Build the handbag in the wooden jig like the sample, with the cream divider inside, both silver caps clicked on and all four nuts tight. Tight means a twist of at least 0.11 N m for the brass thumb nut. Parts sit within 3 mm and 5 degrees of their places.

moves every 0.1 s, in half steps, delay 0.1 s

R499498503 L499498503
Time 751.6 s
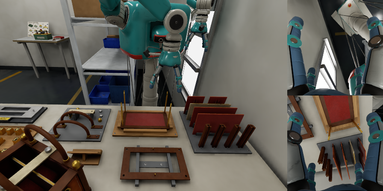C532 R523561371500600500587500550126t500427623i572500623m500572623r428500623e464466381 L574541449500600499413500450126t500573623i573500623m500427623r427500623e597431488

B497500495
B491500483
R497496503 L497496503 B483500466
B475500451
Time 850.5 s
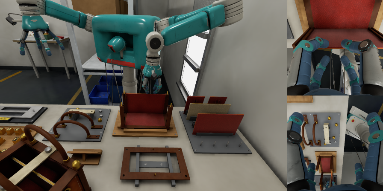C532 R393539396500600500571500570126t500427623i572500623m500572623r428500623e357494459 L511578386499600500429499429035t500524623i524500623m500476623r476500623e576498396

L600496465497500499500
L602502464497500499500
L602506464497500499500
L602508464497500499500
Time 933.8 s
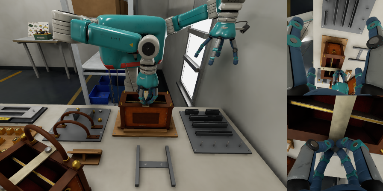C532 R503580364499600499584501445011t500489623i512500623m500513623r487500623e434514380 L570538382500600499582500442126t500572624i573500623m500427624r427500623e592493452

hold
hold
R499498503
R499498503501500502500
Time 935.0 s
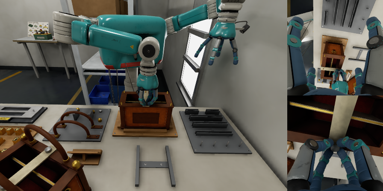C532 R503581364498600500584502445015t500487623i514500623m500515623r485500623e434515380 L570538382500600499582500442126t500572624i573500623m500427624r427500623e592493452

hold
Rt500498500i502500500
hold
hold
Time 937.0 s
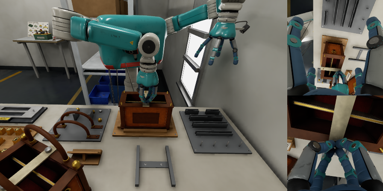C532 R503578364498600500584502445003t500492624i509500624m500508624r491500624e434513380 L570538382500600499582500442126t500572624i573500623m500427624r427500623e592493452

R501498502t500506500i494500500r506500499
R501502502t500504498i493500497m500492496r508500496
R499504503t500506496i491500495m500490495r510500495
R499508503t500506497m500491496
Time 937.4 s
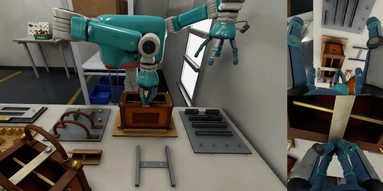C532 R503578364498600500584501445000t500493625i508500625m500507625r492500625e434513380 L570538382500600499582500442126t500572624i573500623m500427624r427500623e592493452

R499514503t500509496i487500493m500486494r514500493
R497520503t500510495i486500492m500485492r516500492
R497526503t500511494i484500491m500484491r517500491
R497530503t500508495i488500493m500485495r514500493
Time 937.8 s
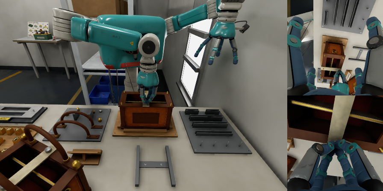C532 R503578364499600499584500445000t500494624i507500624m500506625r493500625e434513380 L570537383500600499582500442126t500572624i573500623m500427624r427500623e592493452

R497532503
Rt500509495i487500493m500487492r515500492
Ri485500492m500487491r516500491
R493526505t500511494i484500491m500486490r518500490
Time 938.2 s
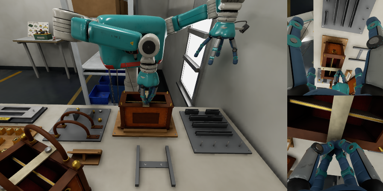C532 R504578364499600498584499445000t500494624i508500624m500504625r492500625e434513380 L570537383500600499582500442126t500572624i573500623m500427624r427500623e592493452

R493516505t500511494i484500491m500485490
R495500504t500506496i490500494m500492493r511500493
R495484504t500495498i502500497m500504497r499500496
R495476504t500488499i510500499m500512498r490500498
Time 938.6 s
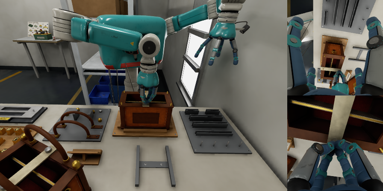C532 R503578364498600500584502445000t500494624i507500624m500505624r493500625e434513380 L570538382500600499582500442126t500572624i573500623m500427624r427500623e592494452

R498476505t500488500i511500500m500513500r489500499
R499486503i509500501m500511501
hold
R501496502i502500500
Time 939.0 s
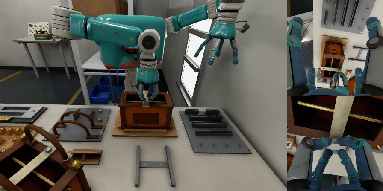C532 R503575364498600500584502445023t500482623i518500624m500518623r482500623e434512380 L570537382500600499582500442126t500572624i573500623m500427624r427500623e592493452

hold
hold
hold
R494494502t500497500i503500500m500503500r497500500
R488490507499498498500
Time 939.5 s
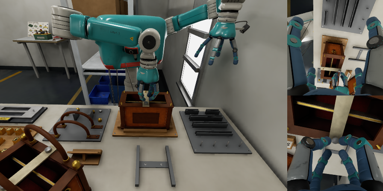C532 R503575364498600500584502445024t500481623i518500623m500519623r481500623e434512380 L570537382500600499582500442126t500572624i573500623m500427624r427500623e592493452

R468490518499494498500
R448496528500494500500i502500500
R427504538500492500500e428490495
R412508546500490500500e415484500
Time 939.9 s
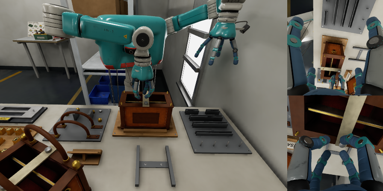C532 R495574369499600499586501448030t500479623i521500623m500522623r479500623e422509379 L570538382500600499582500442126t500572624i573500623m500427624r427500623e592493452

R406510550500488500500
R407512550500488500500
R413514547502490499500
R422518542502490499500
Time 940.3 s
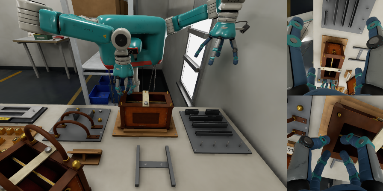C532 R477576378499600499589500455030t500478623i522500623m500522623r479500623e406508380 L570537382500600499582500442126t500572624i573500623m500427624r427500623e592493452

R436532535501492502500
R447548529501494502500
R448564528500494500500
R445576529500494500500
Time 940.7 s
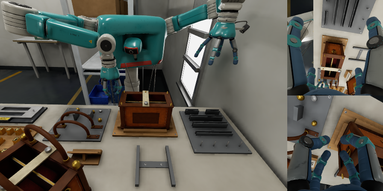C532 R461586386499600499592501461030t500478623i522500623m500522623r479500623e390512384 L570538382500600499582500442126t500572624i573500623m500427624r427500623e592494452

R444580532500494500500
R444578532500492500500
R447574529500492500500e466530513
R452566525500494500500
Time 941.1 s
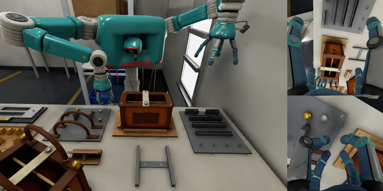C532 R450602392499600499594500466030t500478623i522500623m500522623r479500623e384519386 L570538382500600499582500442126t500572624i573500623m500427624r427500623e592494452

R467544519
R481524511500498500500
R491510505
hold
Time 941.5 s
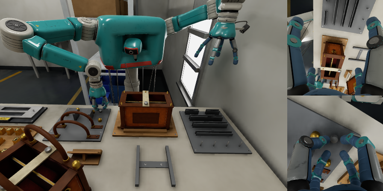C532 R442613396499600500595500469030t500478623i522500623m500522623r479500623e379524388 L570537382500600499582500442126t500572624i573500623m500427624r427500623e592494452

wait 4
R500498500
hold
hold
hold
R499508503
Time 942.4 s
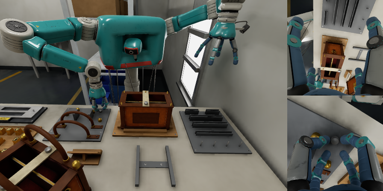C532 R442613396499600500595501469030t500478623i522500623m500522623r479500623e379524388 L570538382500600499582500442126t500572624i573500623m500427624r427500623e592494452

R499518503
R499522503
R499520503
R499512503
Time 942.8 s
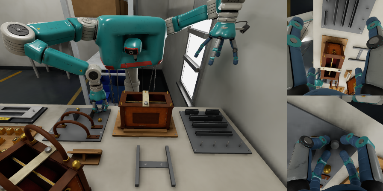C532 R442618396499600500595501469030t500478623i522500623m500522623r479500623e380527388 L570538382500600499582500442126t500572624i573500623m500427624r427500623e592494452

hold
hold
Rt500505500i495500500m500494500r506500500
hold
Rt500506500i494500500
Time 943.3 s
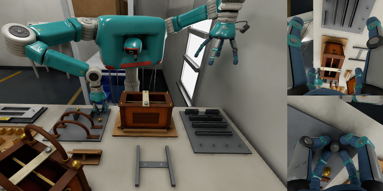C532 R442619396499600500595501469026t500480623i520500623m500520624r480500624e380528388 L570538382500600499582500442126t500572624i573500623m500427624r427500623e592494452

Rt500506500i494500500m500494500r506500500
Rt500505500i494500500m500494500r506500500
Rt500505500i494500500m500494500r506500500
Rt500504500i494500500r506500500
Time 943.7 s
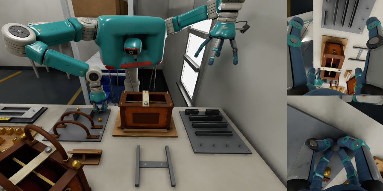C532 R442619396499600500595501469014t500487624i514500624m500514624r486500624e380528388 L570538382500600499582500442126t500572624i573500623m500427624r427500623e592494452

Rt500503499i496500498m500495498r505500498
Rt500506496i491500494m500490494r510500494
Rt500510494i486500491m500485491r515500491
R500492500t500510494
R500480500
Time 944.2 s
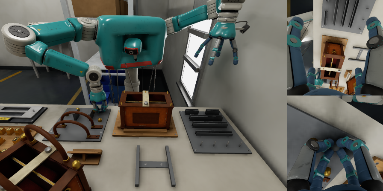C532 R441619396499600500595501469011t500488623i513500623m500512623r488500624e380528388 L570538382500600499582500442126t500572624i573500623m500427624r427500623e592494452

R509460501
R523442500
R537426497
R550416496
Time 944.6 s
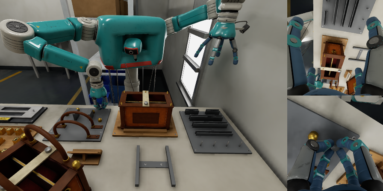C532 R445609396499600500595501469011t500488623i512500623m500512623r488500624e382522387 L570537382500600499582500442126t500572624i573500623m500427624r427500623e592494452

R556412496502500499500e539454483
R556410496
R558412495
R558418495
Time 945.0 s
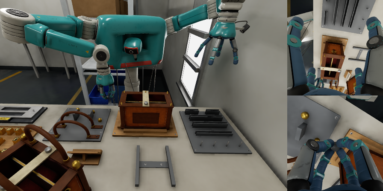C532 R456592395500600500595500469011t500488623i512500623m500512623r488500624e389514384 L570537382500600499582500442126t500572624i573500623m500427624r427500623e592493452

R558428495
R557444494
R560464495
R566484494
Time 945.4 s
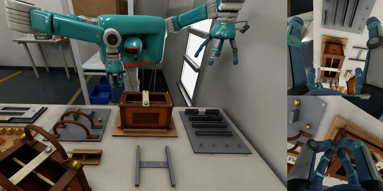C532 R469577393500600500595500469011t500488623i512500623m500512623r488500623e399507382 L570538382500600499582500442126t500572624i573500623m500427624r427500623e592493452

R580496491
R593500491e591504492
R595502490
R591506492
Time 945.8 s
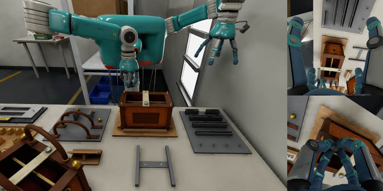C532 R486575391500600501595501469011t500488623i512500623m500512623r488500623e417508379 L570538382500600499582500442126t500572624i573500623m500427624r427500623e592493452

R571508495
R544508497
R521506499
R507502502
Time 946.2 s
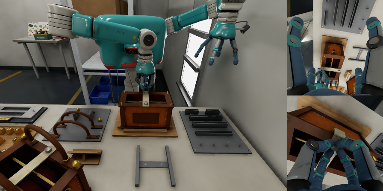C532 R502577389499600500595501469011t500488623i512500623m500512623r488500623e432511380 L570538382500600499582500442126t500572624i573500623m500427624r427500623e592493452

hold
hold
R498498501
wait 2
R498498501
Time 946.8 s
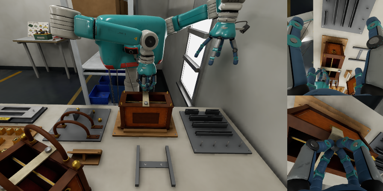C532 R503578389500600500595500469011t500488623i512500623m500512623r488500623e433511380 L570538382500600499582500442126t500572624i573500623m500427624r427500623e592493452

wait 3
R500498504494500502500
R498500505489500504500
R500504504488500502500
R500508504492500501500
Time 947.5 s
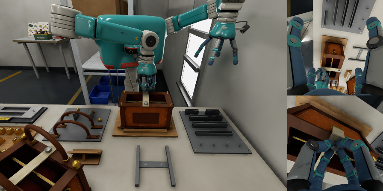C532 R503579389498600496595501469011t500488623i512500623m500512623r488500623e434510380 L570538382500600499582500442126t500572624i573500623m500427624r427500623e592493452

R499508503
R499506503i488500494r515500492
R499504503
hold
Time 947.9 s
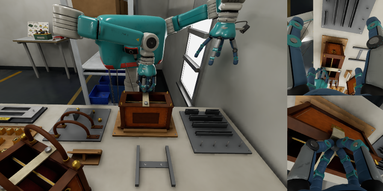C532 R503581389498600493595500469011t500488623i512500623m500512623r488500623e435511380 L570538382500600499582500442126t500572624i573500623m500427624r427500623e592493452

hold
Rt500507497i491500496m500489495r511500494
Rt500502499i497500499m500496498r504500498
Rt500499500i501500500m500501500r499500500
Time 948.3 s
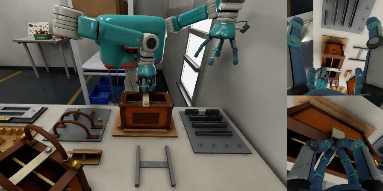C532 R503581389498600493595500469011t500488623i512500623m500512623r488500624e435511380 L570538382500600499582500442126t500572624i573500623m500427624r427500623e592493452

Rt500498500i502500500m500502500r498500500
Rt500497500i503500500m500503500r497500500
Rt500496500i504500500m500504500r496500500
Ri504500500
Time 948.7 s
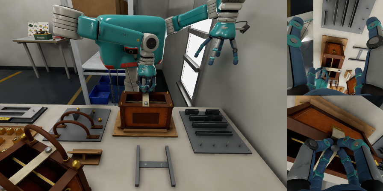C532 R503581389498600493595500469015t500486623i514500623m500515624r486500624e435511380 L570538382500600499582500442126t500572624i573500623m500427624r427500623e592493452

Ri505500500
hold
Ri504500501
R501496502
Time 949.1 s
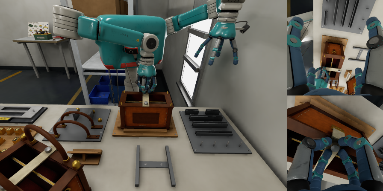C532 R503581389498600493595500469022t500483623i517500622m500518624r483500624e435511380 L570538382500600499582500442126t500572624i573500623m500427624r427500623e592493452

R501490502
R498484501
R498482501i499500500
R501484502i498500500
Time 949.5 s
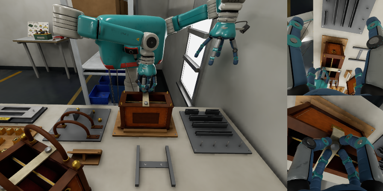C532 R503580389498600493595500469022t500483623i520500623m500518624r482500624e435510380 L570538382500600499582500442126t500572624i573500623m500427624r427500623e592493452

R501488502
hold
Rr500500499
Rt500505500i495500500m500494500r506500500
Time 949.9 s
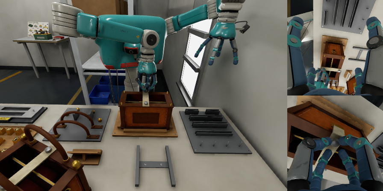C532 R503578389498600493595500469022t500483623i518500623m500518624r482500624e434509380 L570538382500600499582500442126t500572624i573500623m500427624r427500623e592493452

Rt500506500i494500500r507500500
Rm500494500r506500500
Rt500506499i494500499m500493499r507500499
Rt500506499i494500499m500493499r507500499
